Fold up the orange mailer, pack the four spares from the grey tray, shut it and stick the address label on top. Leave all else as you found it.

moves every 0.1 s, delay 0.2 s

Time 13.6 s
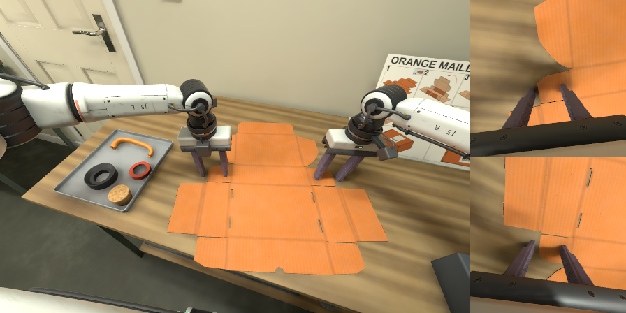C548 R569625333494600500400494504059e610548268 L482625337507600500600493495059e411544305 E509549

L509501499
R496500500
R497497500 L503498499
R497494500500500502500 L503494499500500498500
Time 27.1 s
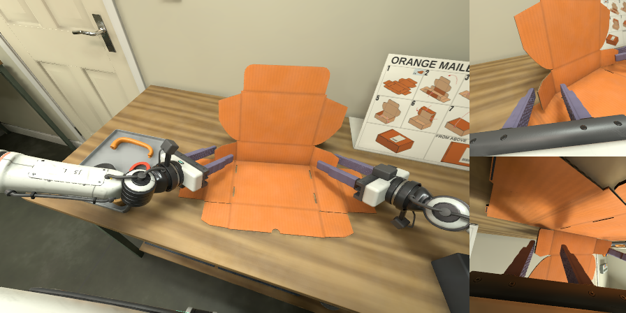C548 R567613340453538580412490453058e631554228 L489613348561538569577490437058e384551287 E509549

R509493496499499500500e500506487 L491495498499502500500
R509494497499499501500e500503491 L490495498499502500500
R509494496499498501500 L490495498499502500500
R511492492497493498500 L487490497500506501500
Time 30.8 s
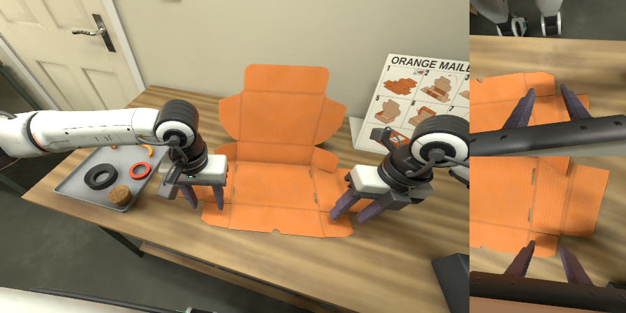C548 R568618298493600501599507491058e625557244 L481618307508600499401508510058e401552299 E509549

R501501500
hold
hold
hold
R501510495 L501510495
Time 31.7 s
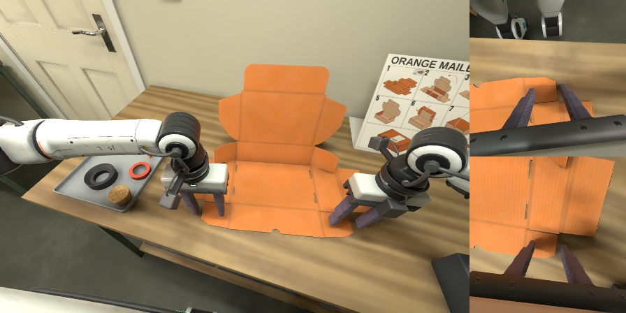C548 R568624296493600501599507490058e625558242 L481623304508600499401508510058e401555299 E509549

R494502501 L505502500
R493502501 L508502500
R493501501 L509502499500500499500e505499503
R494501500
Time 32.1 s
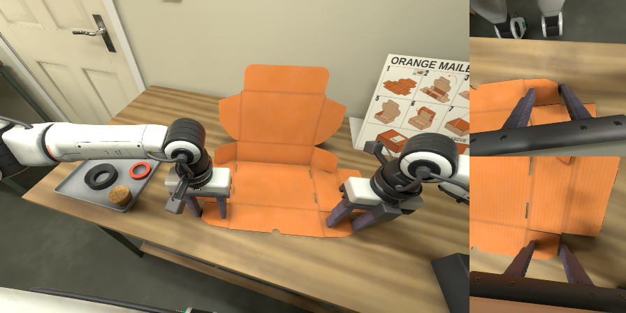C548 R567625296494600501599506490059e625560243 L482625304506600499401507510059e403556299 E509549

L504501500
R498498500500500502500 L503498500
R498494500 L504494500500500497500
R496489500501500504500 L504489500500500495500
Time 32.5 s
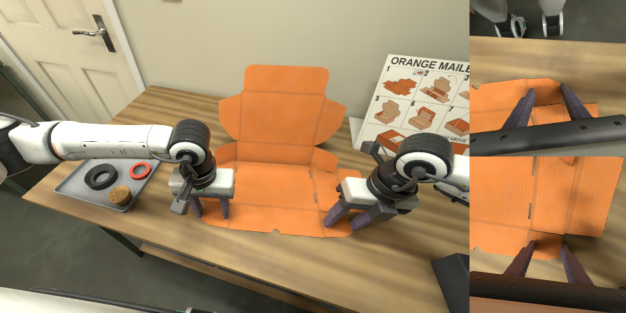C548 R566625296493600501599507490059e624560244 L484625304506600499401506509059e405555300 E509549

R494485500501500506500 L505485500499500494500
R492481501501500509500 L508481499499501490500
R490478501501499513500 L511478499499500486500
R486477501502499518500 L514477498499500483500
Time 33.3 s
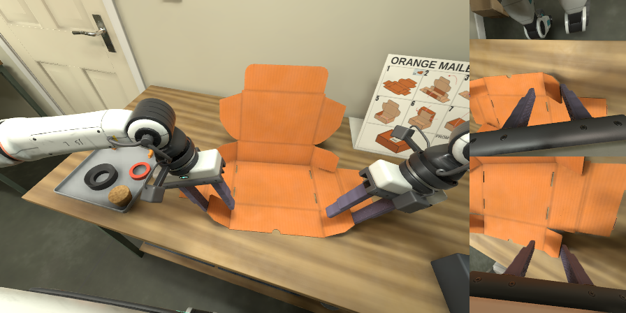C548 R561612296464593505593536491058e629555235 L488612304536593498407536509058e392553293 E509549

R518515499511506518500 L483514501507494480500
R508513501510506513500 L494513501507494485500
R496509502509506508500 L505509500508494490500
R488504501509507503500 L513504498508493496500
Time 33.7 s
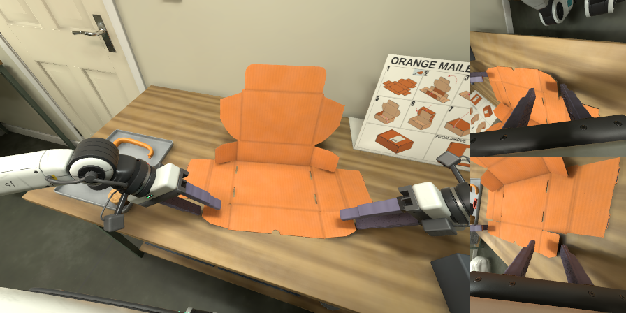C548 R568617296441578522578562492058e633547214 L481617304562578510422562507058e372554271 E509549

R485502500509508499500 L516501497508493499500
R485500500509508497500 L516499497509492501500
R485499499508507497460 L514498498509492501460
R490498500505505499460 L510498499506495500460
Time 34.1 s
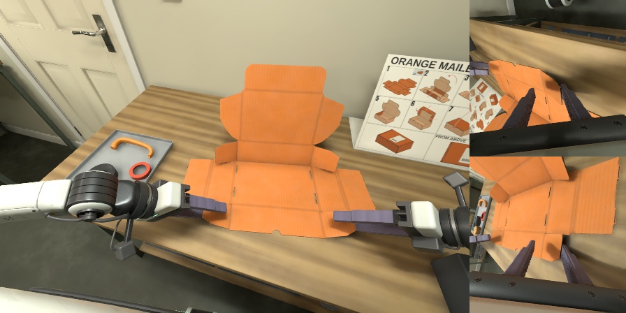C548 R563619296442572538576565493058e633542208 L486619303565572525425565507058e370557267 E509549

R496499500502502500460 L503499501503498500460
R499500500501500500460 L500500501501499500460
R500500500500500500465 L500500500500500500478
hold
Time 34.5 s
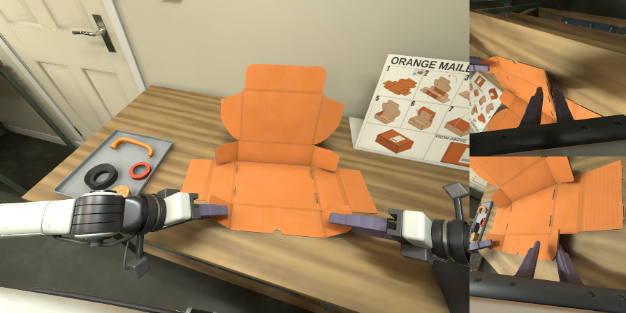C548 R560618296446570546576564493024e633540206 L489618303562570535424564507018e373563268 E509549

L500500501
hold
hold
hold
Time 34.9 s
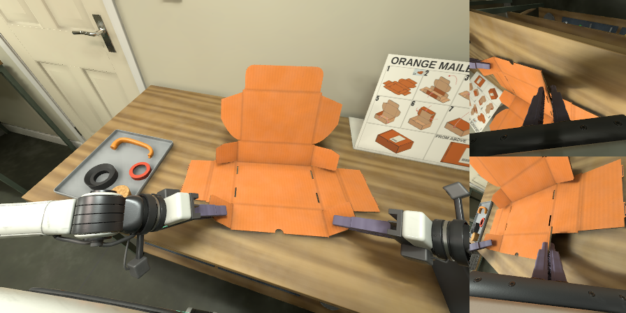C548 R560618296446570546576564492002e633540206 L490618302563570535424565507006e373563268 E509549

hold
hold
R504499503489500504500 L497500503490500498500e498484507
R505497506479501509500 L497498506478499496500
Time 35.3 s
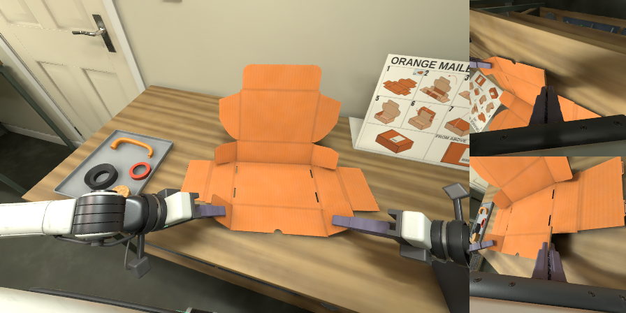C548 R560618296445569547576565492002e633541206 L490618303563570535424565506002e373564268 E509549

R504494507474502511500 L496496508473499495500
R504494507473502510500 L496495507472498495500
R504494507472503511500 L496496508471497495500
R505495508471504512500e493522533 L497497509470495495500
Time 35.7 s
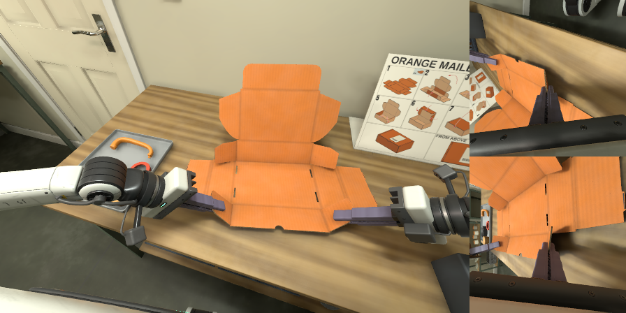C548 R560616298436572527566570471002e633547212 L489616305568572514430570484002e373557271 E509549

R505497507471506512500 L497498508470494494500
R505497506472508512500 L496499507471492493500
R504498506472510512500 L496499507471490493500
R505499506472511512500 L496500507471488494500
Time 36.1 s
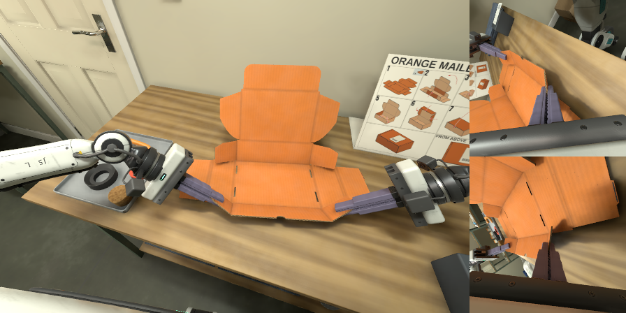C548 R562615301424565505549562439002e630556225 L489614309575565489440561449002e376557275 E509549

R505500505473513511500 L496500506472486495500
R504500504473514510500 L496500506472485496500
R504500503473515509500 L497500506472484497500
R504501503472516508500 L497501506472484499500
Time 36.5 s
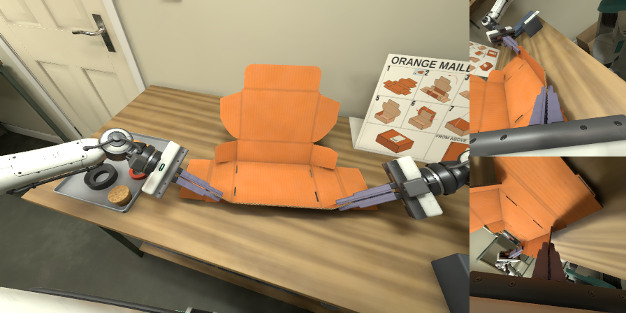C548 R563614304414552497526538411002e627562233 L488614311584551480458538418002e377561276 E509549

R504501503472516506500 L497501506472484501500
R504501504472516504500 L497502505472484502500
R503501504472515503500 L497503506471484504500
R503501504471515501500 L497502506471484505500
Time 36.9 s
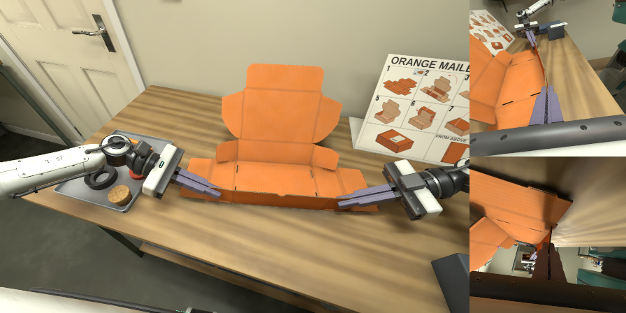C548 R563614306410543500501501400002e626564234 L488614313589542482479501402002e378563275 E509549

R503501506471515500500e501493505 L498503506471485507500
R503502506471514498500 L498503506471486508500
R503503507470513497500 L498503506471487510500e504489511
R502503506470513496500 L498504507471488511500e507488515
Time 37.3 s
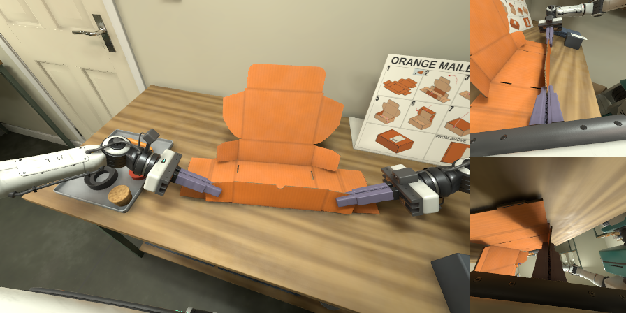C548 R564615308410543501480460410002e626563236 L488615316589542484502460408002e378562276 E509549

R503504507470512495500 L499505507471490512500
R503505507470510494500 L499506507470491512500
R502506508469508493500 L499507507470492513500
R502506508470507493500 L499507507470494513500
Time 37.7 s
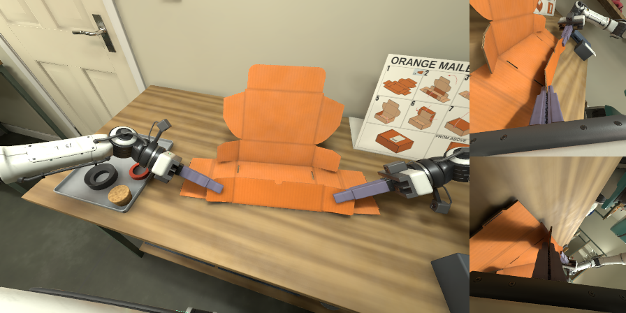C548 R563616311412548495464428440002e625561241 L489616318585548479524429434002e381558281 E509549

R502506506470506493500 L499508506471495513500
R501510504469504492500 L499512505470497514500
R500510503474501493500 L500511504476498512500
R499508501484499496500 L500509501
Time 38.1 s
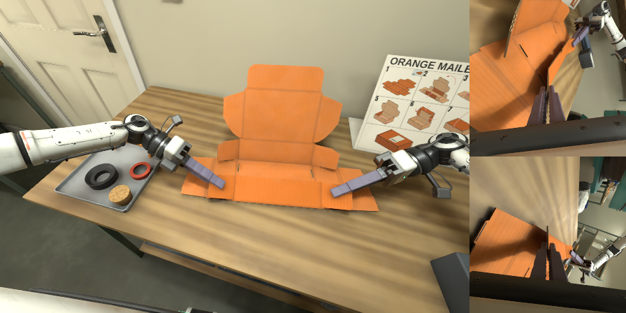C548 R564617315416551483453415477007e619561253 L489617322580550467541414468008e389557290 E509549

L500508499493501504500
hold
hold
hold
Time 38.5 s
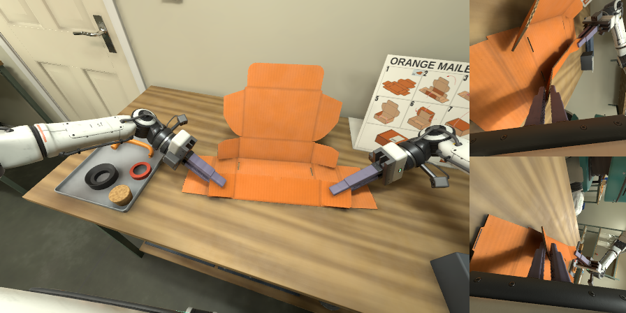C548 R564618316418552477449414489011e614561260 L489617323577551462547414479011e394557294 E509549

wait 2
R498504496507497502500 L499505496507502497500
R499501493520496505500 L498502494519504492500
R499497491526495508500 L498498492524505488500
R501495493529496509500 L498496493526504487500
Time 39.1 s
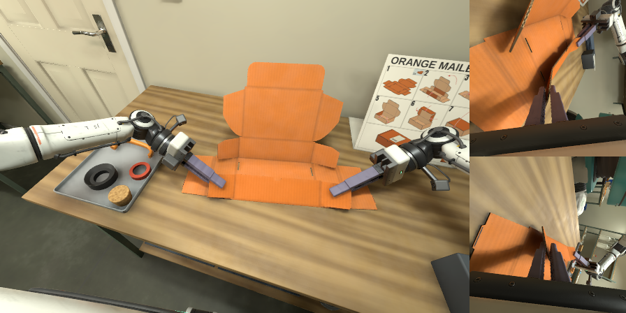C548 R564618314418553480451416478010e616561257 L489618321578552465543415469010e392556292 E509549

R502496494529495509500 L497497494526504487500e478503477
R503496494529494509500 L496497495527505487500e482504479
R502496495529493508500 L496496496527507487500e486507481
R503496495528491508500 L496496497526509487500e491509485
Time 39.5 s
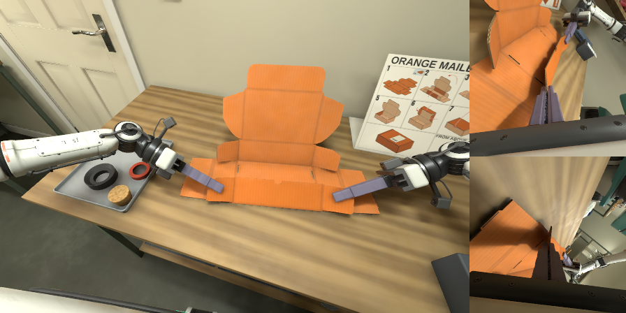C548 R564616311413549493465429439002e623561245 L489616318584549477523429434002e383558284 E509549

R503497496528488508500 L497497497525512487500e495510489
R503498497527486507500 L497497498525514488500
R502498498526484506500 L497497498524517489500
R502498498525481505500 L498498499523519490500
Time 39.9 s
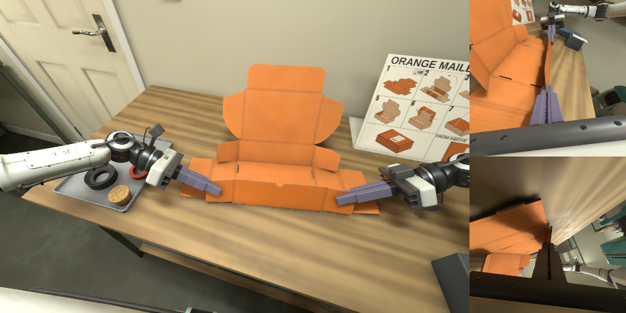C548 R564615309409542497484458411002e625564239 L488615316588542479499458409002e380561279 E509549

R501499498525479503500e491502518 L498499499523520492500
R501499498525479501500 L499499498523521494500
R500499497524479499500 L499498498524521497500
R500499497524478497500 L500499497524522499500
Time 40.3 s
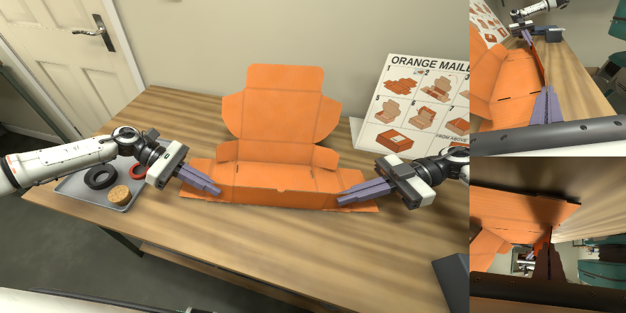C548 R563614308410541485513493401002e621566244 L488614315586541469469493405002e383565281 E509549

R499499498521477495500 L501499498521523501500
R498498500518476494500 L502499500518525502500e522490523
R497498502512475493500 L503498502514526505500
R497498503508475492500 L503498502509525506500
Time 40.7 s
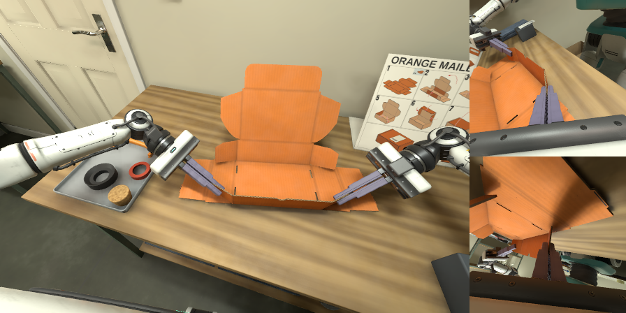C548 R562613307420553472544522413002e619565251 L489613314573553457440521423002e389564287 E509549

R496499503505477492500 L504499502506522507500
R497500502503481492500 L503500502505519506500
R498500501502489495500 L502500501503512504500
L500500500
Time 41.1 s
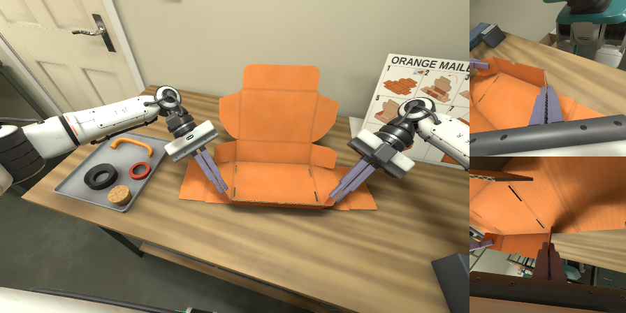C548 R561613308440566454574523437002e610561264 L491613315549565443415522452002e404560299 E509549

R501500499500499500500
hold
hold
R501501500499500500540 L499500500500500500540
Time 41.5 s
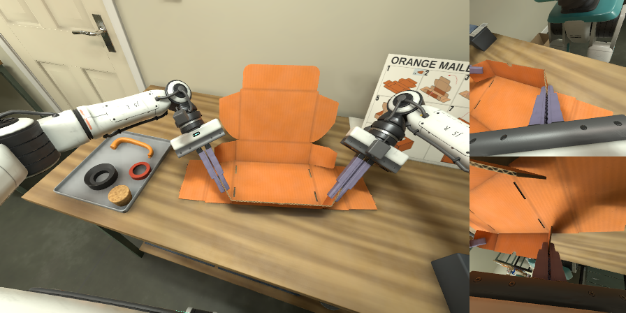C548 R560613308445568451579521442002e607560267 L492613315544567441412521458002e410558302 E509549

R501501500499500500540 L499500500500500500540
R501500500500500500540 L499500499500501500540
R501500499500499500540 L499500499500501500540
R499500500500499500540 L500500499500501499540
R499500500500500500520 L500500500500500499540
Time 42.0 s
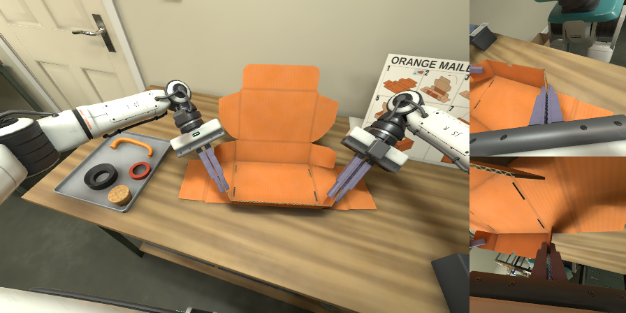C548 R561613308445568451579521442017e607560268 L491613315544567441412521458002e410558302 E509549

L500500500500500499540
L501500500500500500539
hold
hold
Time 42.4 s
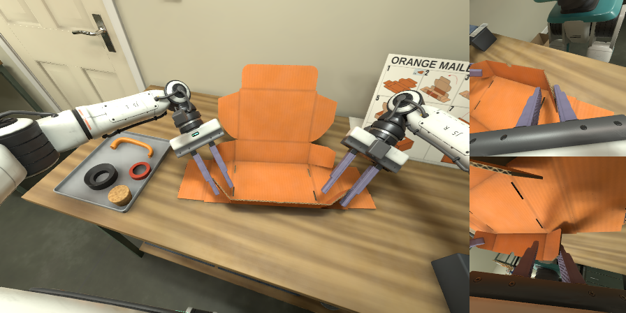C548 R560613308446568451579521442042e607560268 L491613315544567441412521458040e409558302 E509549

hold
hold
hold
hold
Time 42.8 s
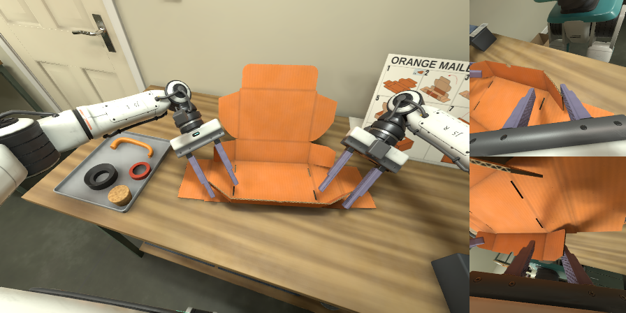C548 R560613308445568451579521442058e607560268 L491613315544567441412521458058e410558302 E509549

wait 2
R502500500 L498500500
R510498500500503501500 L490498501500498499500
R519494500500505502500 L481494503500495498500
R526488501502505503500 L475488506502494497500
R528483503504505502507 L473484508504494498508
R527482507504509499500 L475483512504491500500
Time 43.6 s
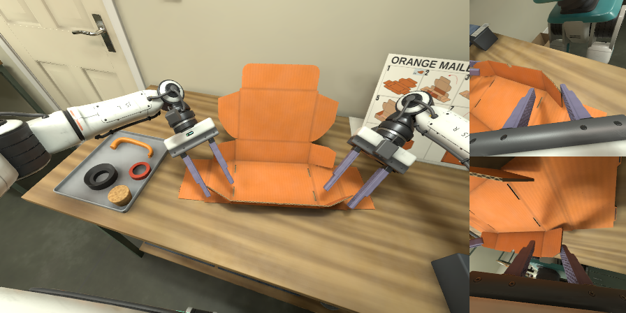C548 R565612308443567453576522439058e609559266 L487612316547567442414522455058e405558300 E509549

R523485511502515495525 L479484515503486504526
R516493516499523491500 L487492519500478509500
R510500521496530488534 L493500522498470512536
R508503523494533487500 L496504523496467514500
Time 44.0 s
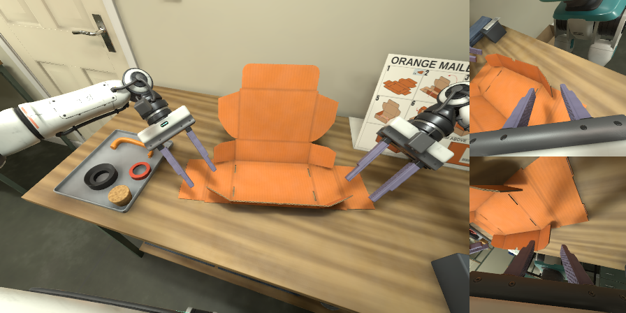C548 R576605311438570465567524430068e616555260 L477605321554570454421525444066e393554294 E509549

R509503523494534487518 L495504524496466514519
R510505521495533487500 L495504524497466514500
R509506519495532487508 L495505521498468514507e496486499
R506509513496526487500 L496509513498475514500e501487503
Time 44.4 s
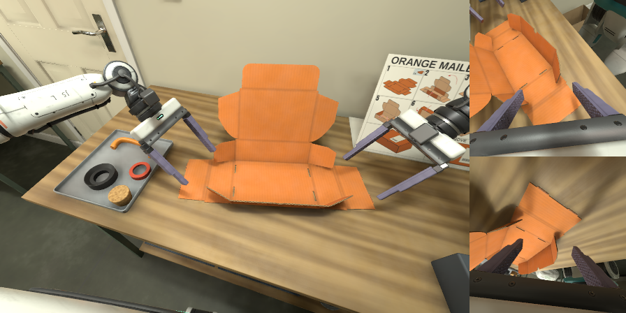C548 R580605321441580488530508405120e621553253 L474606331556580477452508413121e387549290 E509549

R503514504497518488500 L497514505499483513500
R500519496498509488500 L500520496500491512500
R497521490499503489500e503497495 L502521490501497511500
R497514492 L501514492501499507500
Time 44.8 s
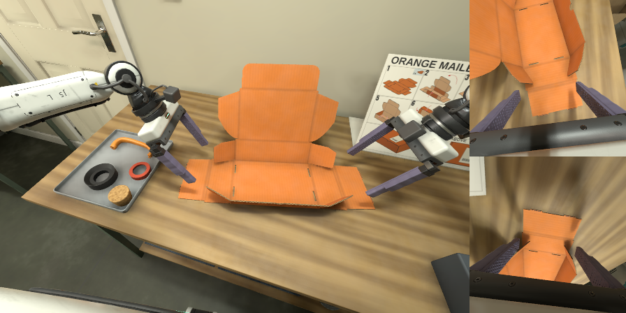C548 R583609326456590503493500400128e624551249 L472610337543590494487500401128e387545291 E509549

R499505497500500498500
L500500499
hold
R499501501 L501502500
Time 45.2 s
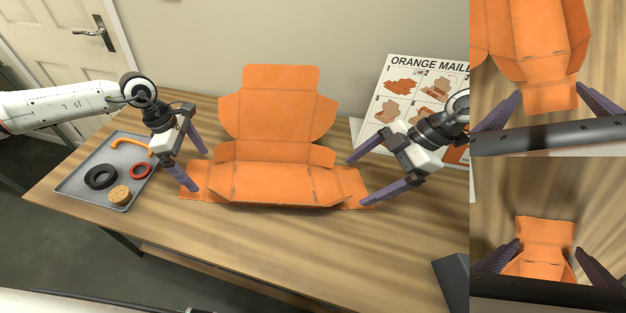C548 R582615323466594504490500401128e624550248 L473615334534594497491500400128e389545293 E509549

R491510504500498500500 L508511498500499500500
R482520506500497500500 L516520497500498500500
R476518506 L522518497500498500500
R475510504500499500493 L525509498500499500493
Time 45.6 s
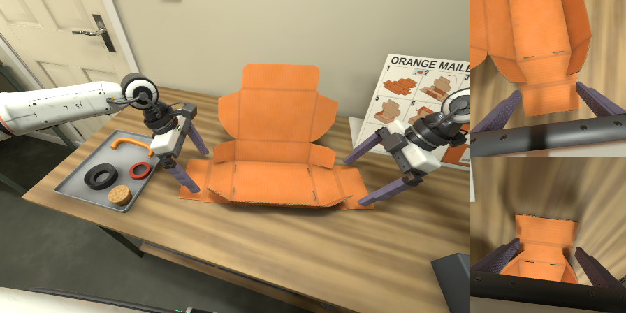C548 R581617324466594503491500400128e624551250 L474617334534594497491500400128e390546293 E509549

R477504502 L523504498
R480502502 L520502498
R482501503 L517501498
R483500502500500500493 L516501499500500500504
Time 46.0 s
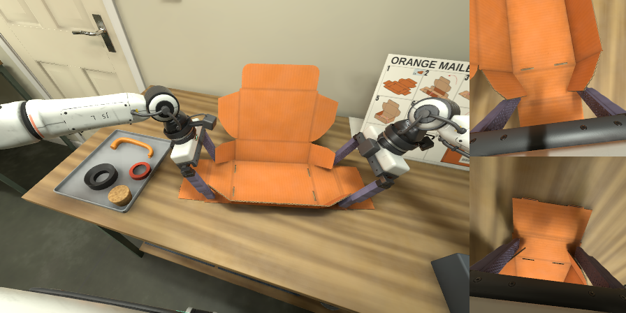C548 R570623326466594502493500400128e620554254 L484623333534594497493500400128e396548297 E509549

R487500501 L510507500500500500493
R489500501 L505512499
R483500501 L501510499
R476500502 L501510499
